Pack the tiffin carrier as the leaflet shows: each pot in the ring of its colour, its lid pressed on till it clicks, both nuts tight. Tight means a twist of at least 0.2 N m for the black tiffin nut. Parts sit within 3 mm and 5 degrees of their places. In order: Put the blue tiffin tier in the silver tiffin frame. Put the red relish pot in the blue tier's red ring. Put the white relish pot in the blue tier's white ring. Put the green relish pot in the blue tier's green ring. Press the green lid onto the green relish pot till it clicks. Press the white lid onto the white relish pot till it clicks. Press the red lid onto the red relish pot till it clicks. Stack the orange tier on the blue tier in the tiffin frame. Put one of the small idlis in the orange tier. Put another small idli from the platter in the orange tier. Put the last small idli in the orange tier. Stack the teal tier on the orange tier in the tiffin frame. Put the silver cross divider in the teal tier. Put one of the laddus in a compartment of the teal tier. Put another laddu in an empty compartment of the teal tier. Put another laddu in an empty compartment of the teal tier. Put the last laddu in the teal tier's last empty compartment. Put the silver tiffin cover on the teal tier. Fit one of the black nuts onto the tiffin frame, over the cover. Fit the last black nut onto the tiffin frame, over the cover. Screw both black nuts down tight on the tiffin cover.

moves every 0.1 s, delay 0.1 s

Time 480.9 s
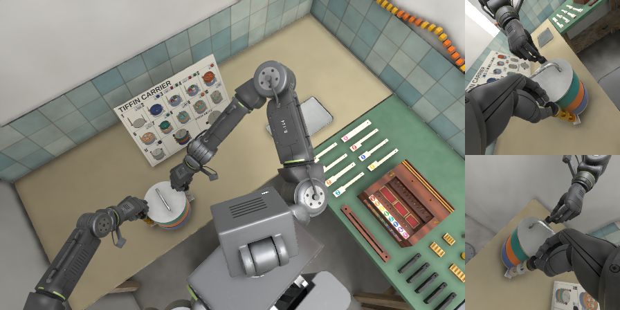C568 R459762327500600500413500451008t513530604i519551605m505550605r492534555l482533550e529674372 L423762302501600500437500422012t513473604i520448605m505448605r492466555l482467550e396691218

R501505499e503514505 L500505499
R502506499m500501500e504514505 L501505500
R501506499e502514504 L501506500
R501507499e502514504 L500507500
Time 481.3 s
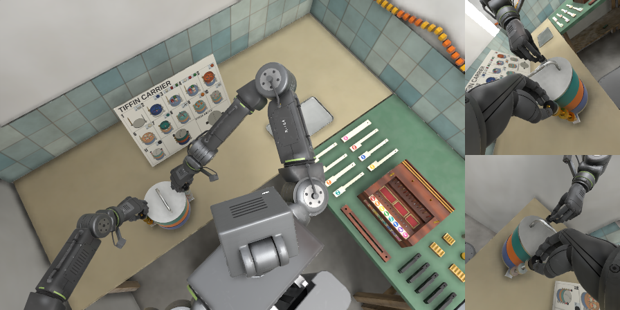C568 R459763327500600500413500451012t512527604i520552605m505551604r492534555l482533550e530679374 L423763302501600500437500422012t513474604i520448605m505449604r492466555l482467550e396691218

R501508500e503515504 L499509499
R501509500e503516504 L499510499
R501510500t501500500m500502502e502515503 L499511500m500498502
Re502511503 Lt500499500i500499500m500497502
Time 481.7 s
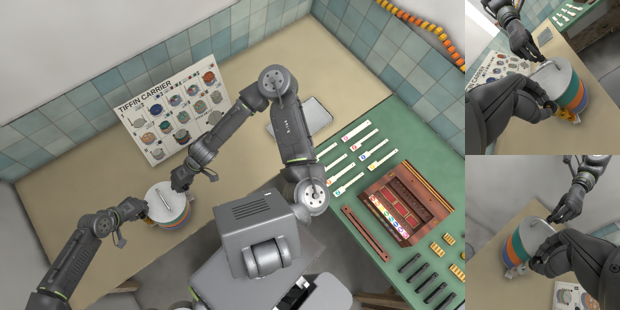C568 R459763326499600500413499451012t512527604i520552605m505551604r492534555l482533550e531682375 L423763302500600501437500423013t513474604i520448605m505449604r492466555l482467550e396692219

R501510501m501503503 Lt500494499i500501500m500500501r500500499
Lt501490497i500504499m500502500r500500497l501500498
Rt502500501 Lt501487496i499505498m500503499
Rm501504504 L499511500l501500498
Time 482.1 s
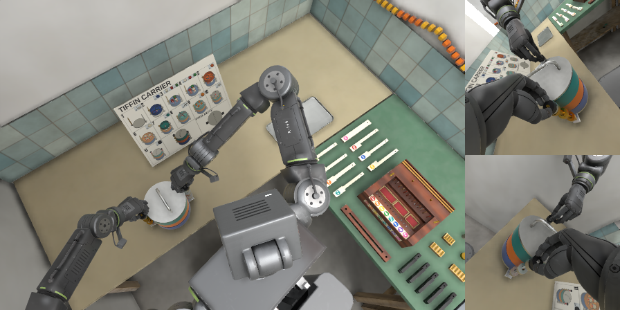C568 R459763326499600500413499451012t512527604i520552605m505550603r492534555l482533550e532683375 L423763302500600500437500422010t513473604i520449605m505451603r492466553l482467548e396692219

Rm501505504 Lr500500498l500500498
R501511501499503498500 L499511501500503500500t501487496i499506499m500501500r500500498
R501513501499507499500t503500500m501506504 L500511501500508500500t502486496m500502500r500500498l500500498
R501513500499513499500m501507504 L500511502500514500500r500500498
